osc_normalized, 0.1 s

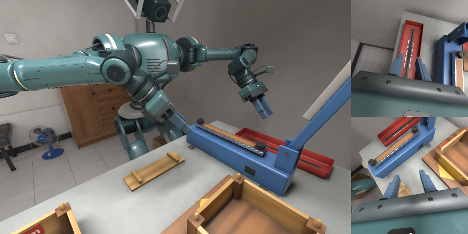R 433 -184 955, 31 60 -74, 88 -47 -1, 49. L 521 158 914, 67 0 -75, -3 -100 -2, 32. Base. Camera 714 -455 1149, -69 60 -40, 66 75 -2

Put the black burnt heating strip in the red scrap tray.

done
